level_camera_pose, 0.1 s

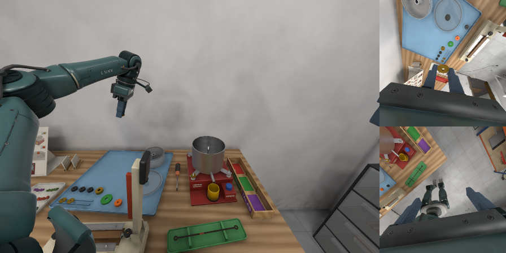R 318 61 135, 0 100 0, 91 0 -42, 110. L -292 176 508, -36 93 -7, 17 -1 -99, 27. Base. Head 25 25. Camera 1448, 0 42 91, 100 0 0
R580515284500600500591500458110 L427544377464593493517499401027 B500500500 E500500

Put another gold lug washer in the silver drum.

R580515283 L427544377464593494517500401000 B500468444 E499500
